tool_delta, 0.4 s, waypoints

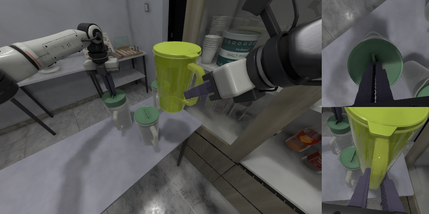R 93 187 262, -35 71 62, 87 0 49, 20. L -249 329 457, 0 100 0, 98 0 22, 4. Base. Head 0 43. Camera 1349, 0 68 73, 100 0 0

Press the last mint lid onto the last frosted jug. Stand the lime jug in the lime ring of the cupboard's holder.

R501500499500501500480 L501501517500500500496 B500500500
